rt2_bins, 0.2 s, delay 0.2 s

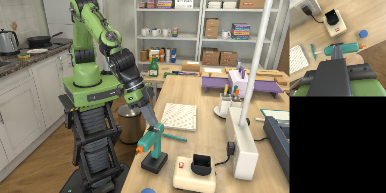R 562 47 1062, 44 24 -87, 49 -87 0, 0. Camera 1068 -297 1449, -77 47 -43, 53 85 -1

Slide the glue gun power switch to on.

0 132 130 127 128 128 128 255
